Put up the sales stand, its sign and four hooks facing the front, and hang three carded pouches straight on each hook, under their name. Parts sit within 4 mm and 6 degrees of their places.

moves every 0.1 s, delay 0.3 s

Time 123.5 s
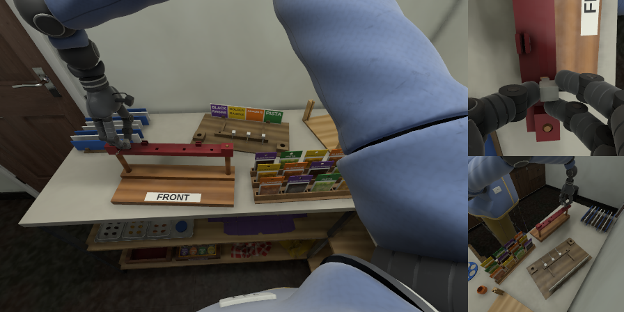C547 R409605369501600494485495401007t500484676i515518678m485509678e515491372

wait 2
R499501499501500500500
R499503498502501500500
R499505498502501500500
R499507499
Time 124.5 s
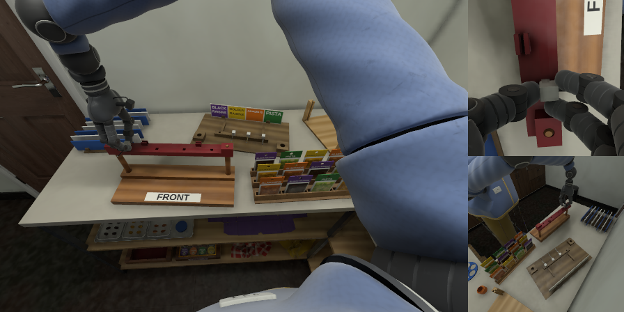C547 R409608369501600497484497401007t500484676i515518678m485509678e514492373

Rt500508497i500488495m500499500
Rt500509496i500487495m500498499
hold
R499498498i500486495
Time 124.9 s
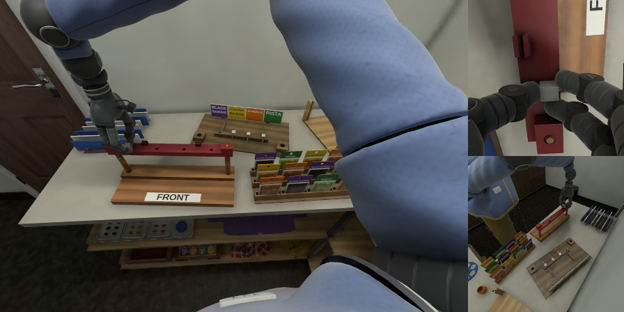C547 R409610369500600497484497401007t500484676i515518678m485509677e514494373

R499494498m500499500
R499491498t500508497i500487495m500500501
R500489498t500506498i500489496m500501501
R500489499e499493496
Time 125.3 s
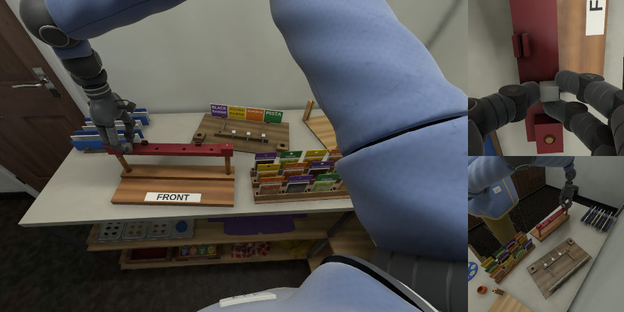C547 R409610369501600497484497401007t500484675i515518678m485508677e514494373

R500491499
R499494498
hold
hold
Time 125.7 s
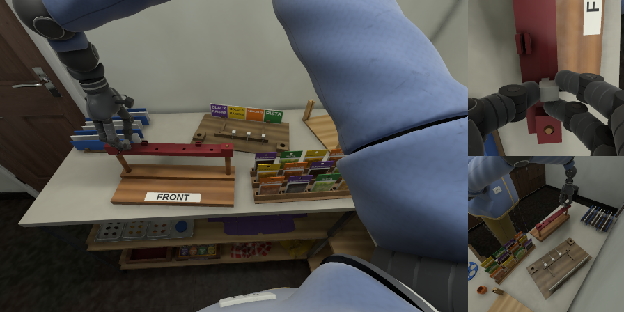C547 R409606369501600497484497401007t500484676i515518678m485509678e514491372

hold
R500502499
R500505499
R499506499499500500500
R499507499
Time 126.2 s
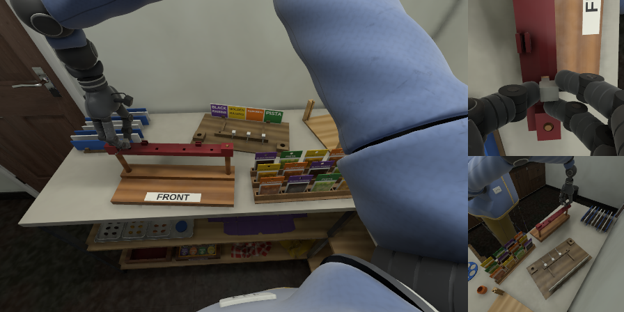C547 R409605368501600497484497401007t500484676i515518678m485509678e514490372

R500509499
R500509498
R499505498
hold
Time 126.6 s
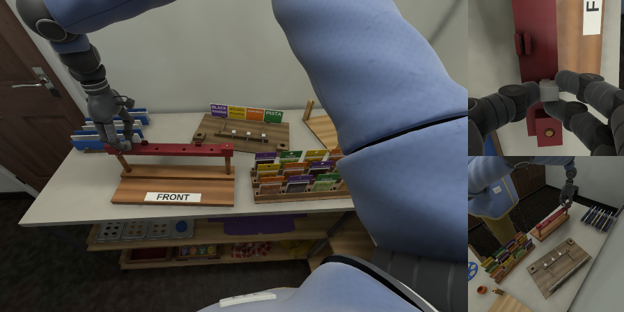C547 R409608369501600495484496401007t500484676i515518678m485509678e514492373

Rt500508497i500488496m500499500
Rt500509496i500487495m500499499
Rt500510496i500486495m500498499
R500499499
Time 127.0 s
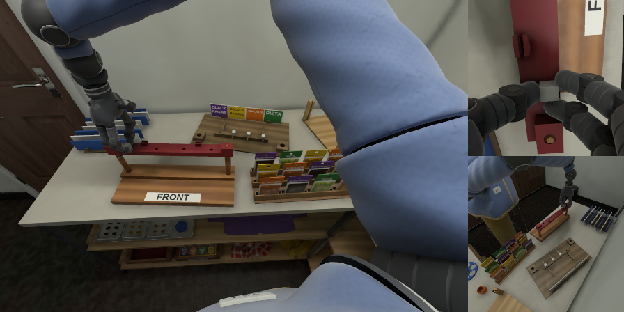C547 R409610369500600496484496401007t500484676i515518678m485509678e514493373

R500494498m500499500
R499491498t500507497i500487495m500501500
R499489499t500506498i500489496
R500489499
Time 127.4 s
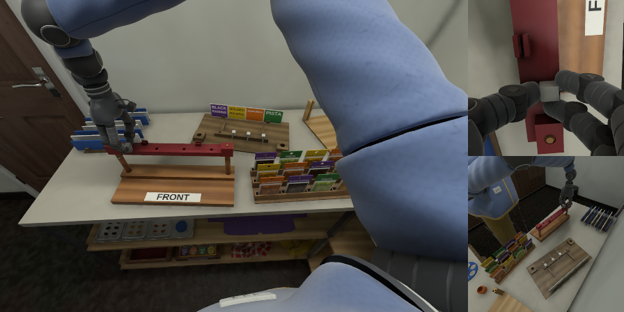C547 R409610369500600496484496401006t500484675i515518678m485508677e514493373

R500491499
R499494499
hold
hold
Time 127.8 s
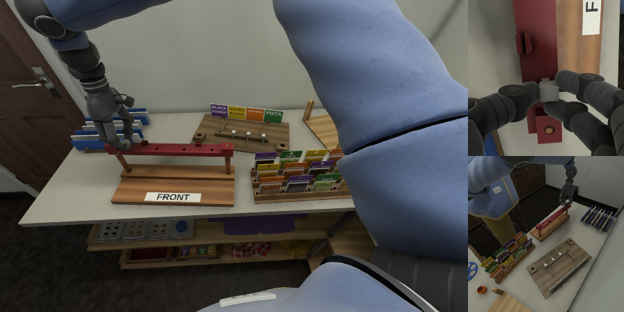C547 R409606369500600496484496401007t500484676i515518678m485509677e515491372

R500500498
hold
R500501498501500499500
R499504498
R499506498
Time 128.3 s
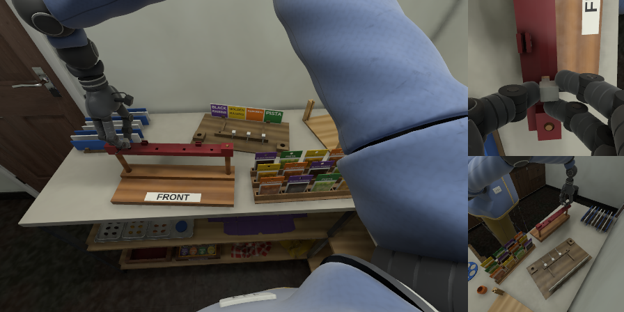C547 R409605369500600496484496401007t500484676i515518678m485509677e515491372

R500508498500500499500
R500509499
R499510499
R499506498
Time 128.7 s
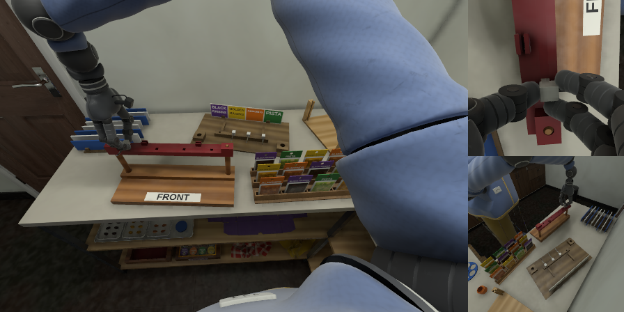C547 R409607369501600496484497401007t500484676i515518678m485509677e514492372

Ri500488496
Rt500508497i500487495
Rt500509496m500499500
Rt500510496i500486495
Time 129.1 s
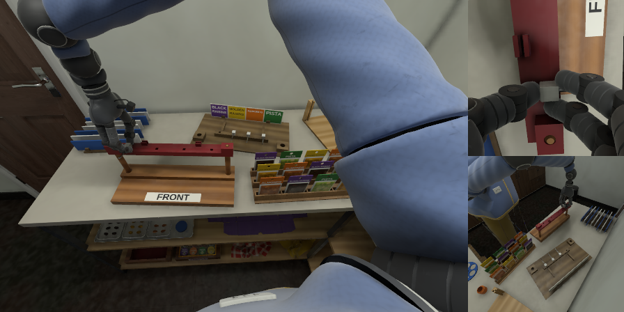C547 R409610369502600496484497401007t500484675i515518678m485509677e513494373

R499497498
R500491498e500494497
R500487498t500507497i500487495m500500501
R499486498t500506498i500489496m500501500
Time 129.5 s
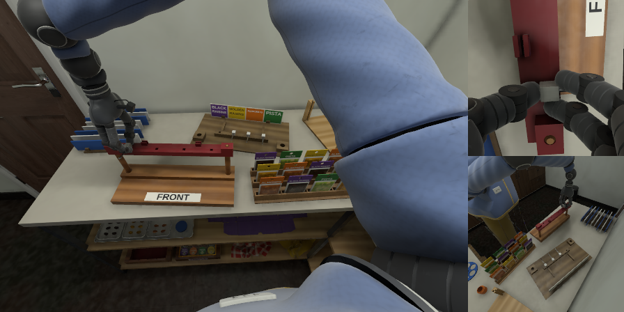C547 R409610369502600497484497401007t500484675i515518678m485509677e513494373

R499491498
R499496499
hold
hold
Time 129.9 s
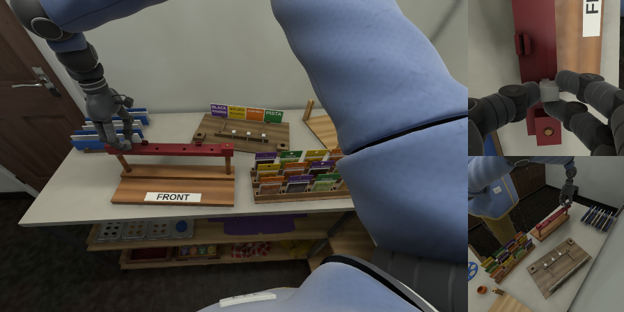C547 R410606368502600496484497401007t500484675i515518678m485509678e513490371

hold
R500502499
R500505499
R499507499
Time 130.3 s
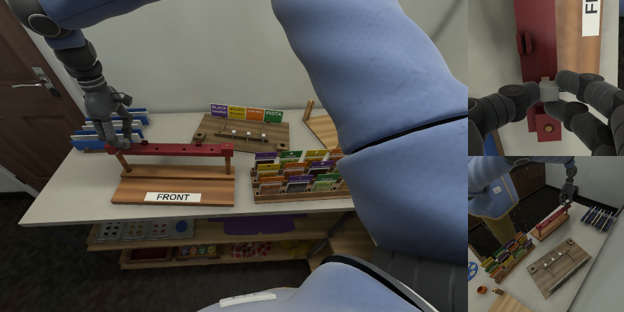C547 R409605368502600496484497401007t500484675i515518678m485509677e513490371

R499507499
R499508498
R499509498
hold
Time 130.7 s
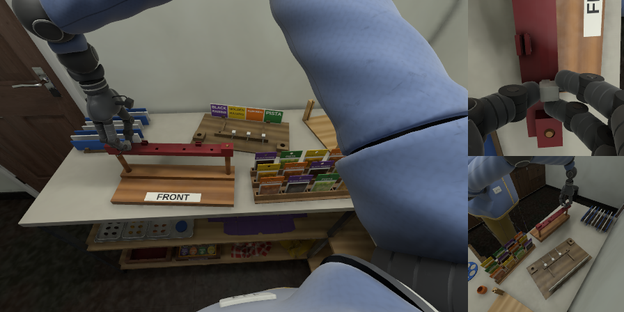C547 R409608369502600496484496401007t500484675i515518678m485509677e513491372

R500503498i500488496
Rt500508497i500487495m500500501
Rt500509497m500499500
Rt500507497i500489496
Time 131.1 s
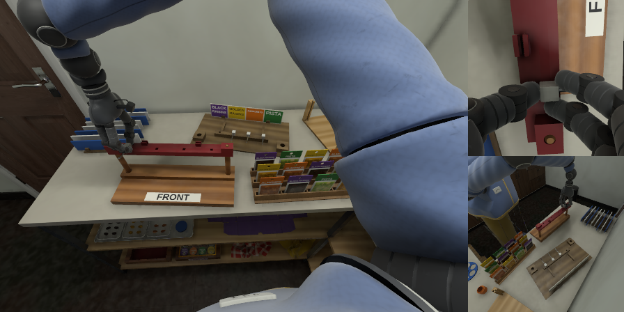C547 R409610369502600496484497401007t500484675i515518678m485509677e512493373

Rt500502499i500496499
Rt500499500i500501500m500501500
Rt500498500i500502500m500503500
Rt500496500i500503500m500505500
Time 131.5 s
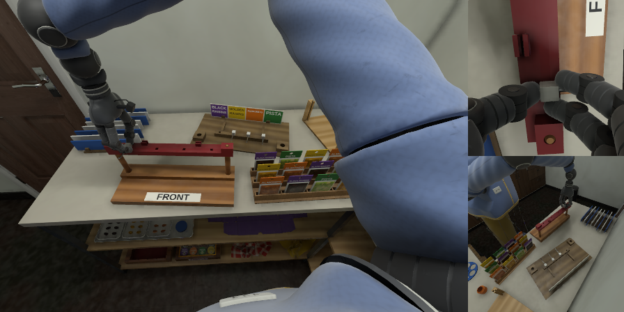C547 R409610369502600497484497401007t500484675i515518678m485509677e512493373

Rt500495501i500504500m500506501
Rt500488502i500509500m500518501
Rt500485503i500510500m500521502
Rt500483503i500510500m500521502
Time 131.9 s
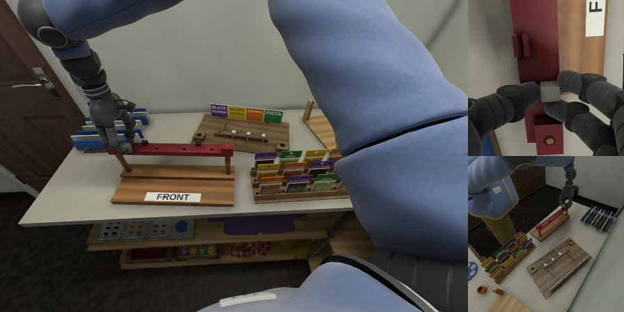C547 R409610369502600497484497401010t500483674i515521678m485510676e512493373

Rt500486502i500507500m500511501
R500501500t500492502i500499500m500500501
R500493500t500501501m500496500
R500484500t500509499i500493499m500492499e501490496
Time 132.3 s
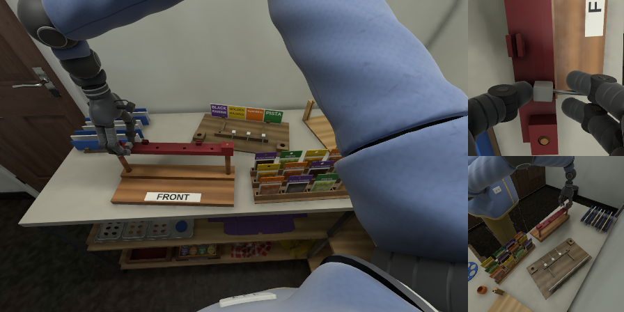C547 R409610369502600497484497401034t500474675i515531678m485530678e512493373

R504478501t500515496i500491498m500491497e504479491
R510479504t500500501i500498500m500499500e508474489
R520486510t500495502i500500501e518482496
R529493517501501500500e527493504
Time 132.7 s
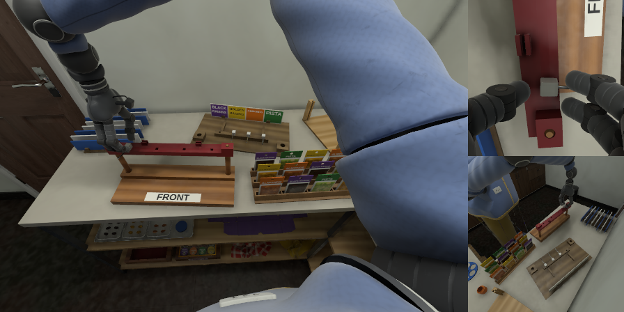C547 R410606369502600496484497401030t500475676i515527677m485526678e513491371

R538499523m500501501e534499508
R542503526e538502509
R543505526501500500500e539504510
R542508526e538505509
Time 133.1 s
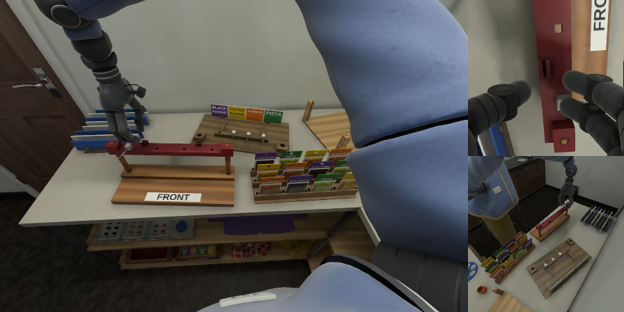C547 R420602375502600497483498401031t500473677i515526678m485526678e522482370

R541510526501500500500e536506508
R541512527e535508507
R541513526501501500500e536516510
R541515526e536520510
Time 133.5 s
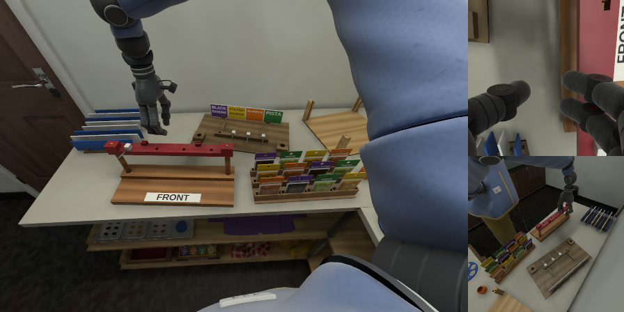C547 R439605387501600498483498401031t500473677i515526678m485526678e539483373

R540516527e533517508
R539515527e529513505
R540515527501501499500e529513504
R540516525e529512502
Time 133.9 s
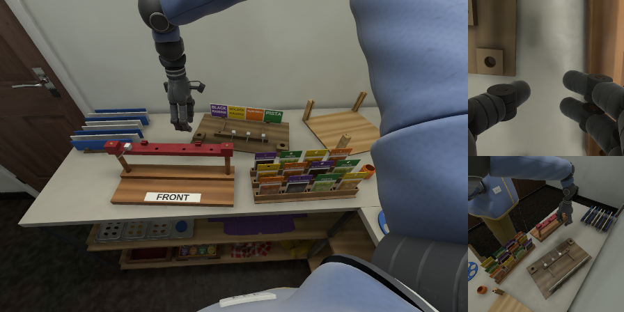C547 R458611399501600498483499402031t500473677i515526678m485526678e556488376

R541517526502500500500e530511501
R540516526502500500500
R540517525
R538519523
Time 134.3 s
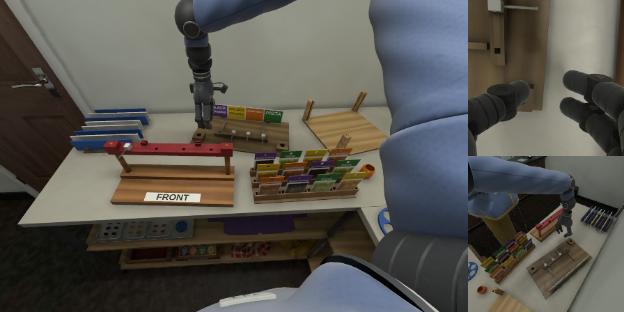C547 R476619411501600499482499402031t500473677i515526678m485526678e569493378

R532520520501501500500
R525520515e518521504
R514519507
R505516502
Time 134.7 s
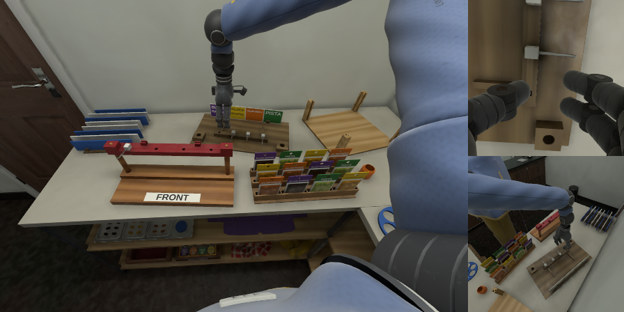C547 R493628422501600500481500402031t500473677i515526678m485526678e582499378

R500509499
R499502498501500500500
hold
hold
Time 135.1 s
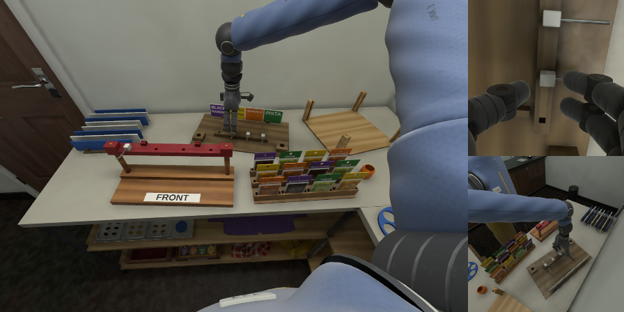C547 R499636426501600500481501402031t500473677i515526678m485526678e586506379

hold
hold
R499506499
R499514500e500519506
R500518500e503528508
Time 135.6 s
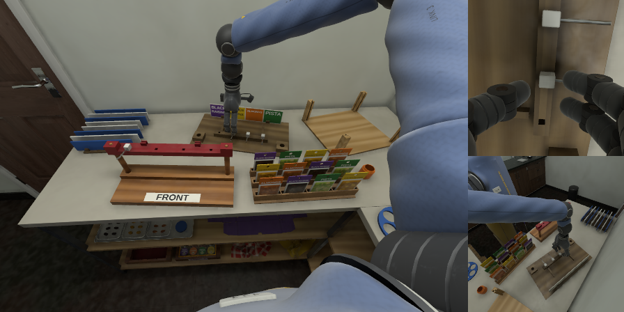C547 R499637426500600501481501402031t500473677i515526678m485526678e587507379

R501517499e503523506
R500509499e500511503
Re499506502
hold
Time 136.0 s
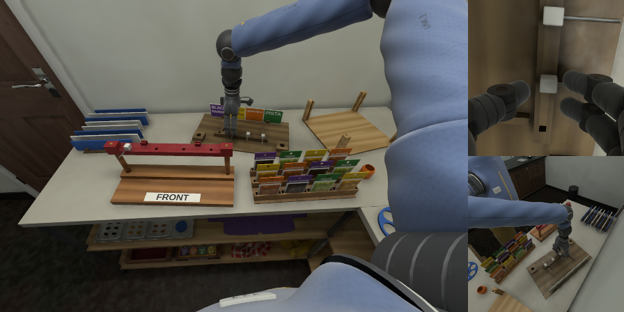C547 R499642426501600501481501402031t500473677i515526678m485526678e587513381

hold
R500499499500501500500t500505500i500496500m500495500
Ri500495500
Rt500506500m500494500
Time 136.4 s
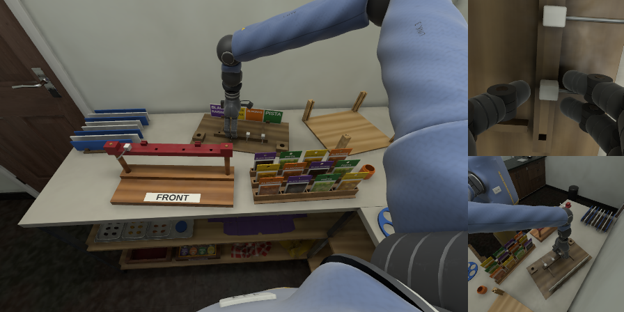C547 R499645426501600501481501402031t500473677i515526678m485526678e588515382

Rt500506500i500495500m500494500
Rt500505500i500495500m500494500
Rt500505500i500495500m500494500
Rt500505500i500495500m500494500
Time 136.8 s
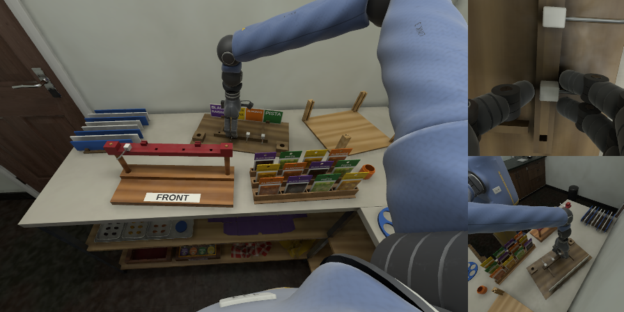C547 R499645426501600501480501402022t500477677i515522678m485521678e588516382

Rt500501500i500501500m500498500
Rt500505498i500496498m500497498
Rt500509496i500492497m500494497
R499497499
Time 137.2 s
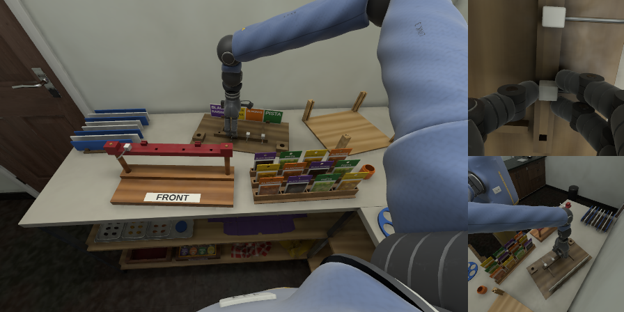C547 R499645426501600501480501402013t500482677i515519679m485516679e588515382

R499489499
R499480498
R496475496500499500500t500508497i500491497m500498500
R492474492500498500500i500490497
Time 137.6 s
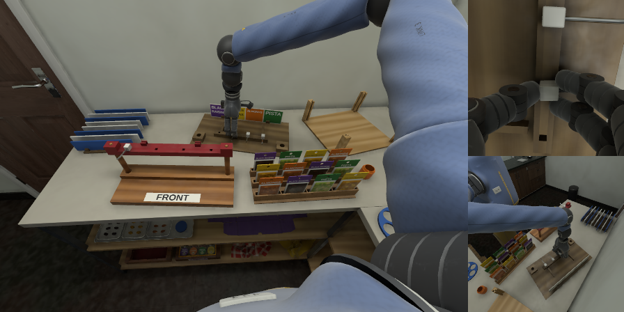C547 R499645426501600501480501402010t500484676i515519678m485514678e588515382

R484474486500498499500t500508497e490486498
R476475479500498499500i500489496e484485499
R468474473500498500500t500508497m500498499e481486500
R464474470500498500500e478486500
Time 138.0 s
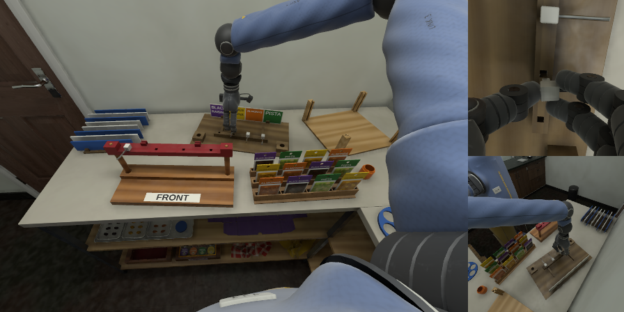C547 R497635425500600501481501402008t500485676i515519678m485511677e588511380

R464475470500498500500t500509496i500488496
R463475469499498500500t500510496m500498499
R464475468499498500500t500511496i500487495m500497499
R465475469499498500500e474486498
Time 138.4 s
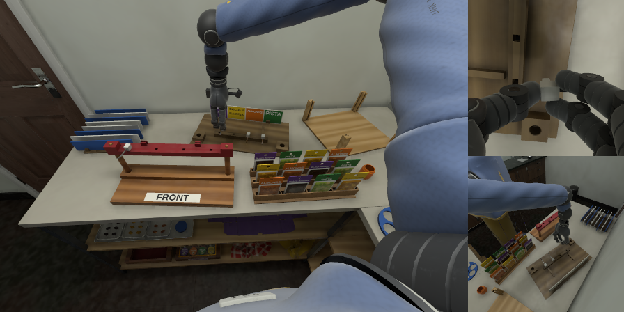C547 R484624414501600502484502401008t500485676i515519678m485511677e581503379

R464474468499498500500t500510496m500498499e469475493
R464474468e468468489
R465474468500498500500e470475490
R465474468e472484493
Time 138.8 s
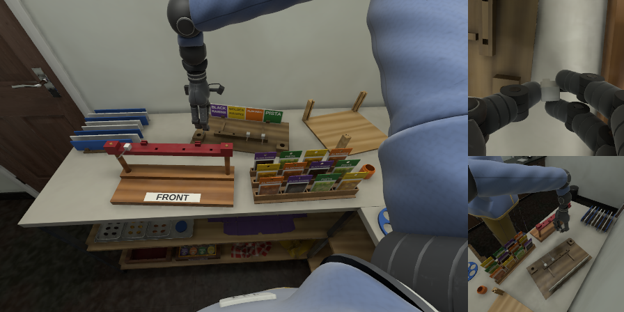C547 R469614401501600501487501401007t500485676i515519678m485510677e569496379

R465477468499498500500e472489494
R464479466499497500500e470490494
R464485465499497500500e470493495
R466491466499498500500e470496496
